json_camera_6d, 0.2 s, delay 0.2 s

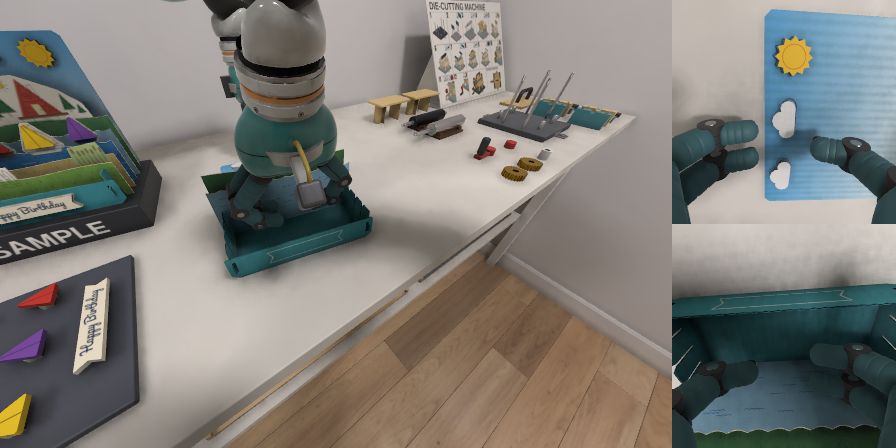R -53 -16 294, -9 53 84, -92 27 -27, 37, tips 0 -28 130, 12 27 131, -12 26 130. L -148 -152 463, 3 77 64, 39 58 -71, 37, tips 0 28 130, 12 -26 130, -12 -26 130. Base. Head 11 43. Camera 229, 0 -73 -68
{"right": {"position": [-0.053, -0.016, 0.294], "rotation": [0.371, 0.803, -0.467, -0.924, 0.268, -0.273], "gripper": 0.037, "thumb": [0.000, -0.028, 0.130], "index": [0.012, 0.027, 0.131], "middle": [-0.012, 0.026, 0.130]}, "left": {"position": [-0.148, -0.152, 0.463], "rotation": [0.919, -0.273, 0.284, 0.392, 0.580, -0.714], "gripper": 0.037, "thumb": [0.000, 0.028, 0.130], "index": [0.012, -0.026, 0.130], "middle": [-0.012, -0.026, 0.130]}, "base": [0.000, 0.000, 0.000], "head": [0.193, 0.748]}

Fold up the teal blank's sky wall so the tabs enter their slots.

{"right": {"position": [-0.058, 0.017, 0.325], "rotation": [0.370, 0.800, -0.473, -0.924, 0.266, -0.274], "gripper": 0.037, "thumb": [0.000, -0.027, 0.130], "index": [0.012, 0.027, 0.131], "middle": [-0.012, 0.027, 0.130]}, "left": {"position": [-0.148, -0.134, 0.480], "rotation": [0.920, -0.272, 0.283, 0.391, 0.581, -0.713], "gripper": 0.037, "thumb": [0.000, 0.028, 0.129], "index": [0.012, -0.026, 0.130], "middle": [-0.012, -0.026, 0.130]}, "base": [0.000, 0.000, 0.000], "head": [0.194, 0.748]}
